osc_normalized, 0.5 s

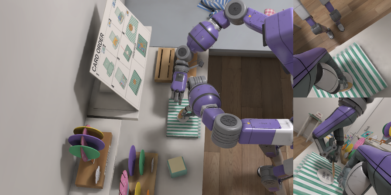R 567 -53 66, 7 45 -89, 14 88 45, 0, tips 21 44 80, 17 48 124, 6 44 74, -10 40 66. L 540 11 72, 66 3 -75, 75 3 66, 0, tips 15 -42 124, 17 -53 125, 6 -45 63, -10 -43 56. Base. Camera 475 878 1596, 14 -52 -84, -99 -11 -9

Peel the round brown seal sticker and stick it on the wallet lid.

[0.045, 0.055, -0.029, 0.000, 0.000, 0.000, 1.00, 0.000, 0.000, 0.000, 0.000, 0.000, 0.000, 0.000, 0.000, 0.000, 0.000, 0.000, 0.000, -0.013, -0.005, -0.138, 0.000, 0.143, -0.018, 1.00, 0.000, 0.000, 0.000, 0.000, 0.000, 0.000, 0.000, 0.000, 0.000, 0.000, 0.000, 0.000, 0.000, 0.000, 0.000]
